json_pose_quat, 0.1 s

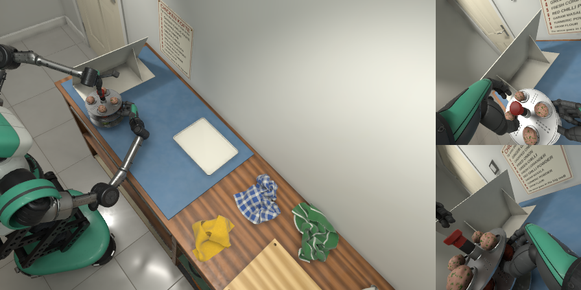R 582 113 105, -45 86 -25, 89 46 0, 21, tips 15 21 124, 15 70 126, 6 44 69, -10 41 62, -22 40 56. L 532 153 245, 2 3 -100, -37 -93 -4, 56, tips 15 -12 124, 24 -82 126, 6 -83 125, -10 -40 66, -21 -39 60. Base. Camera 226 -820 1354, 42 31 -85, 74 -65 13
{"right": {"position": [0.582, 0.113, 0.105], "rotation": [0.523, -0.410, -0.677, -0.315], "gripper": 0.021, "thumb": [0.015, 0.021, 0.124], "index": [0.015, 0.070, 0.126], "middle": [0.006, 0.044, 0.069], "ring": [-0.010, 0.041, 0.062], "little": [-0.022, 0.040, 0.056]}, "left": {"position": [0.532, 0.153, 0.245], "rotation": [0.018, -0.982, 0.189, -0.006], "gripper": 0.056, "thumb": [0.015, -0.012, 0.124], "index": [0.024, -0.082, 0.126], "middle": [0.006, -0.083, 0.125], "ring": [-0.010, -0.040, 0.066], "little": [-0.021, -0.039, 0.060]}, "base": [0.000, 0.000, 0.000]}

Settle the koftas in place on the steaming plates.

{"right": {"position": [0.582, 0.115, 0.106], "gripper": 0.005, "thumb": [0.015, 0.026, 0.123], "index": [0.015, 0.064, 0.125], "middle": [0.006, 0.044, 0.070], "ring": [-0.010, 0.041, 0.061], "little": [-0.021, 0.040, 0.056]}}
